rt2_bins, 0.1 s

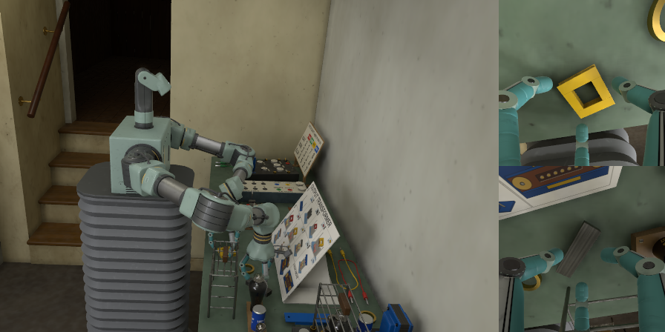R 451 -293 902, 0 0 -100, -70 -72 0, 54, tips 0 -35 146, 31 17 146, -31 17 146. L 346 -64 874, -1 -1 -100, 31 -95 0, 83, tips 0 49 147, 42 -25 146, -43 -25 146. Base. Camera 288 -1503 1779, 8 93 -36, 100 -5 8

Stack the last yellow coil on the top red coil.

0 128 128 128 128 128 128 158 128 128 128 128 128 128 128 128 128 128 128 127 128 128 128 107 128 128 128 128 128 128 128 128 128 128 128 128
